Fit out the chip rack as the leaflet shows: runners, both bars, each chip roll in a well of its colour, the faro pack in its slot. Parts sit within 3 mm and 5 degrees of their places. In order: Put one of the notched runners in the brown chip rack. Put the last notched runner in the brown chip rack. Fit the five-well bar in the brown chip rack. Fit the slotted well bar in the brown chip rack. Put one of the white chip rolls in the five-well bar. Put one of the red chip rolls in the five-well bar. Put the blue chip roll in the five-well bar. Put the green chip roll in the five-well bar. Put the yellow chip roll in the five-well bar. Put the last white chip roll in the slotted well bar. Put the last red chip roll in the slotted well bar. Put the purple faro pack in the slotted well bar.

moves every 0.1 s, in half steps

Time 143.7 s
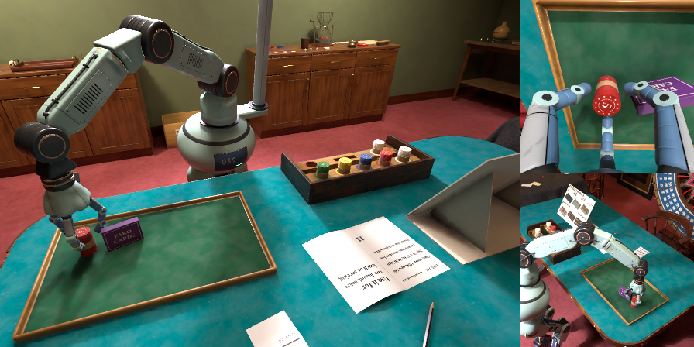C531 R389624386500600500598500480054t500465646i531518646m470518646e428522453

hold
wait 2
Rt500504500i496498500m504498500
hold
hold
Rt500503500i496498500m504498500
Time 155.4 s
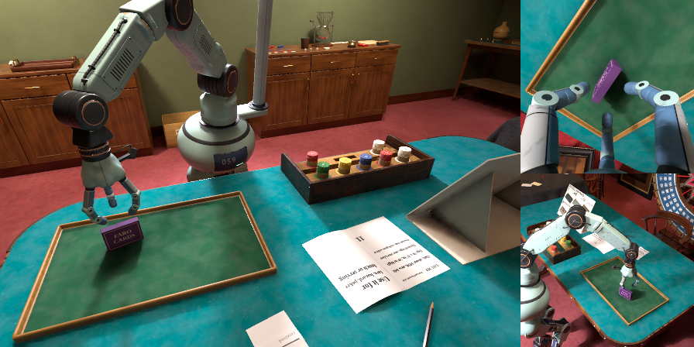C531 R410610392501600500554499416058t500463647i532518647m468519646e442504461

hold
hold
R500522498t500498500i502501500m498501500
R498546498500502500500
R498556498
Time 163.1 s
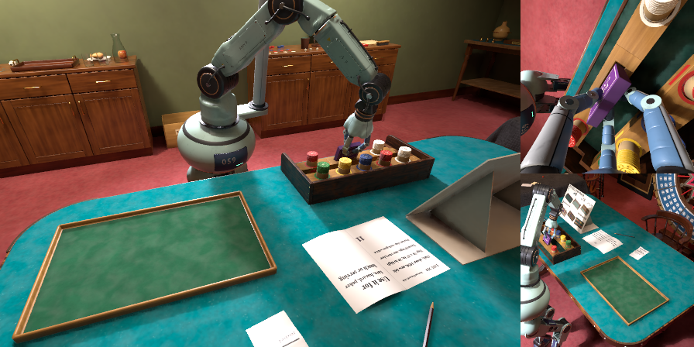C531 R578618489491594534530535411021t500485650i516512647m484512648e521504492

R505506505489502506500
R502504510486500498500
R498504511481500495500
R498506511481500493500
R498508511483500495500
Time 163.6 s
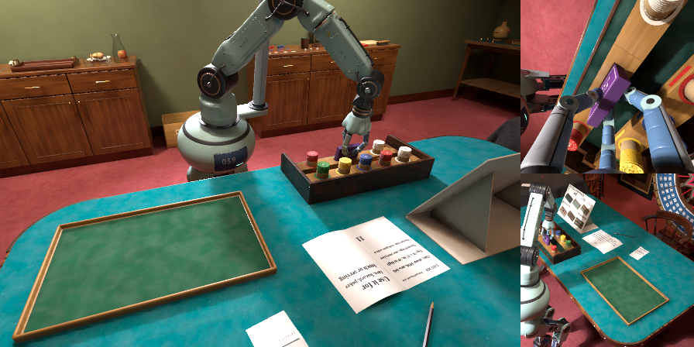C531 R578619491494598520530521407021t500485650i516512647m484512648e520501497

R497508509483500495500
R497508509485500494500
R499506508487500494500
R499508506487500496500
R499510506489500498500
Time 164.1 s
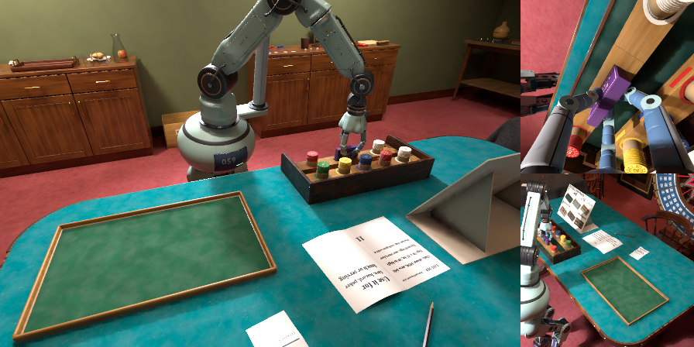C531 R578621493498600508531509405021t500485650i516512647m484512648e519498501

R499508504491500497500
hold
R498500502
hold
hold
R500498500t500505498i499498499m500498499
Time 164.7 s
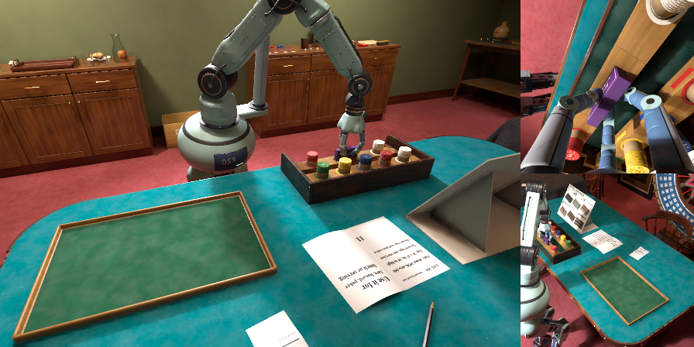C531 R578623493499600505531505405021t500484650i516512647m484512648e519498502

Rt500501500i500499500m500499500
R500498500t500498500i502501500m498501500
Rt500497500i503501500m497501500
Rt500491498i507503499m493503499
Rt500478497i519508499m482508499
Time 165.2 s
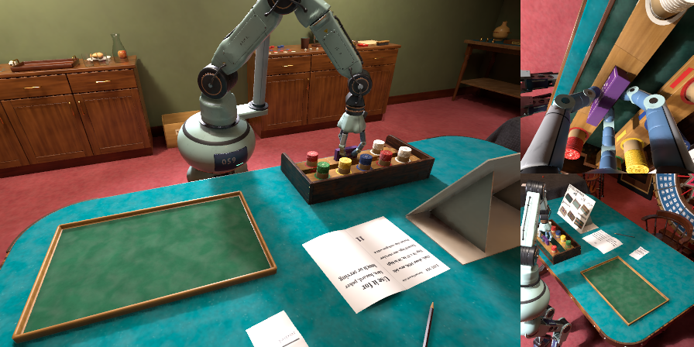C531 R578622493499600505531505405029t500480650i519514647m481514648e519498502

Rt500480497i519508499m481508499
R500498500t500495498i503499500m497499500
R500480500t500498499i503501500m496500500
R500456500t500488500i511505500m489505500
R500430500t500474500i524513500m476513500
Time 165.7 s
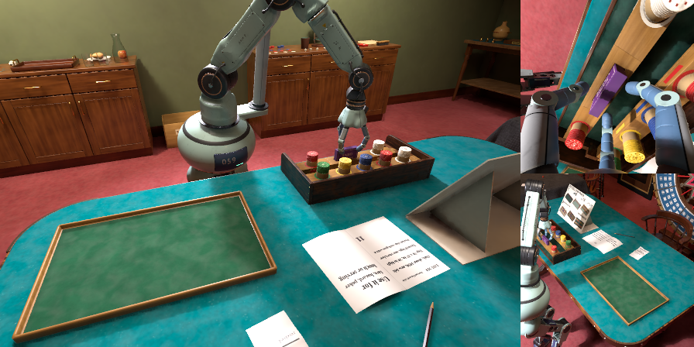C531 R578618493499600505531505405061t500461647i533520647m467519647e517495503

R500412502t500465500i532518500m469518500
R499404508498500500500t500468500i530517499m471517499
R497404517t500478499m480512499
R490410528496500501500
R488418535496500501500t500495499
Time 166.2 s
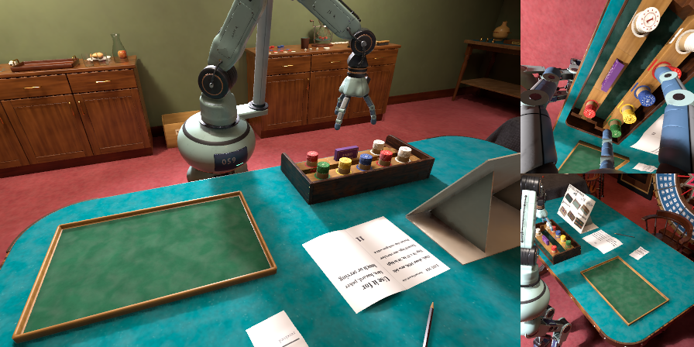C531 R576590498500600502531502405142t500419647i571541646m429541647e504485508

R489434534496500499500
R492456528t500499500
R495476517498500500500
hold
hold
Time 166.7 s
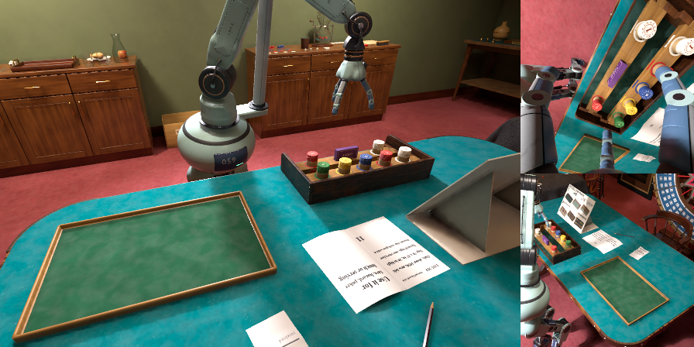C531 R575582503500600500531500405142t500418647i571541646m429541647e497480512

hold
hold
hold
hold
hold
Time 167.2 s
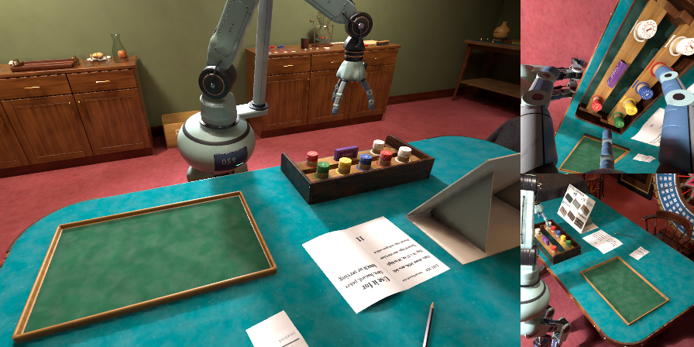C531 R575582503500600500531500405142t500418647i571541646m429541647e498481512

hold
hold
hold
hold
hold
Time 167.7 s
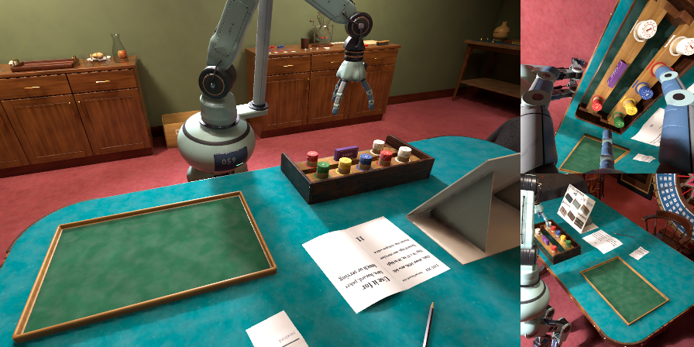C531 R575582503500600500531500405142t500418647i571541646m429541647e498481512

done
